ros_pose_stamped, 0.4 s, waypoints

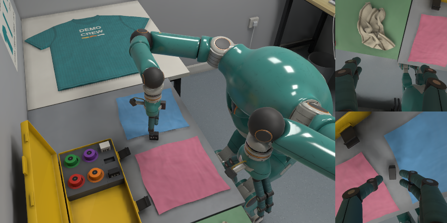R 469 -128 853, 4 -2 -100, -54 -84 -1, 36, tips 0 -27 145, 12 26 147, -12 26 146. L 415 311 1012, 0 0 -100, 0 -100 0, 126, tips 0 75 145, 12 -74 147, -12 -74 147. Base. Camera 790 581 1689, -34 -63 -70, -88 48 0
right_pose: {position: {x: 0.4691, y: -0.1284, z: 0.8527}, orientation: {x: 0.959, y: -0.282, z: 0.022, w: 0.002}}
right_gripper: {position: 0.0355}
right_thumb: {thumb_x: 0.0000, thumb_y: -0.0267, thumb_z: 0.1453}
right_index: {index_x: 0.0115, index_y: 0.0256, index_z: 0.1467}
right_middle: {middle_x: -0.0115, middle_y: 0.0261, middle_z: 0.1465}
left_pose: {position: {x: 0.4151, y: 0.3115, z: 1.0120}, orientation: {x: 1.000, y: 0.000, z: 0.000, w: 0.000}}
left_gripper: {position: 0.1261}
left_thumb: {thumb_x: 0.0000, thumb_y: 0.0751, thumb_z: 0.1454}
left_index: {index_x: 0.0115, index_y: -0.0740, index_z: 0.1466}
left_middle: {middle_x: -0.0115, middle_y: -0.0740, middle_z: 0.1466}
base: {forward: 0.0000, left: 0.0000, turn_left: 0.000}

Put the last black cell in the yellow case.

right_pose: {position: {x: 0.4661, y: -0.1272, z: 0.8112}, orientation: {x: 0.957, y: -0.290, z: 0.020, w: 0.003}}
right_gripper: {position: 0.0354}
right_thumb: {thumb_x: 0.0000, thumb_y: -0.0269, thumb_z: 0.1453}
right_index: {index_x: 0.0115, index_y: 0.0258, index_z: 0.1467}
right_middle: {middle_x: -0.0115, middle_y: 0.0265, middle_z: 0.1464}
left_pose: {position: {x: 0.4152, y: 0.3115, z: 1.0119}, orientation: {x: 1.000, y: 0.000, z: 0.000, w: 0.000}}
